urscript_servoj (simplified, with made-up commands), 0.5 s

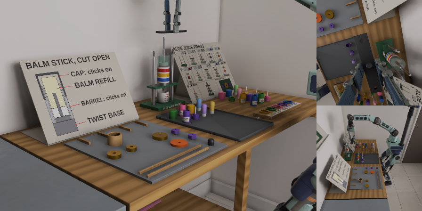R joints -14 54 13 32 -11 95 -69, 656 202 369, 1 0 -100, 100 -1 1, 31. Torso joints 384. Base. Camera -316 1352 441, 65 -72 -26, -74 -67 1
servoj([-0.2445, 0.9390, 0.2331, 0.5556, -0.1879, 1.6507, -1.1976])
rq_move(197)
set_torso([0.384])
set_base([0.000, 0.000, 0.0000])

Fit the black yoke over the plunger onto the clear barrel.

servoj([-0.2450, 0.9331, 0.2334, 0.5644, -0.1877, 1.6473, -1.1954])
rq_move(208)
set_base([0.086, -0.068, -0.0024])
